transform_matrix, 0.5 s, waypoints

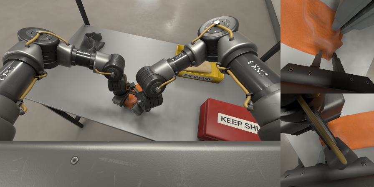R 381 14 59, 27 23 -94, 79 -60 8, 3. L 425 86 14, 5 -4 -100, -89 46 -6, 31. Base. Head 0 61. Camera 115 0 673, 48 0 -87, 0 -100 0
right matrix: 0.545 0.795 0.266 0.381 0.763 -0.602 0.234 0.014 0.346 0.076 -0.935 0.059; gripper: 0.003
left matrix: -0.458 -0.888 0.046 0.425 -0.889 0.456 -0.041 0.086 0.016 -0.060 -0.998 0.014; gripper: 0.031
base: 0.000 0.000 0.000
head: 0.001 1.065

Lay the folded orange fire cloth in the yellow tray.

right matrix: 0.545 0.795 0.265 0.381 0.764 -0.601 0.235 0.014 0.346 0.075 -0.935 0.059; gripper: 0.000
left matrix: -0.458 -0.888 0.048 0.430 -0.889 0.456 -0.042 0.083 0.015 -0.061 -0.998 0.014; gripper: 0.022
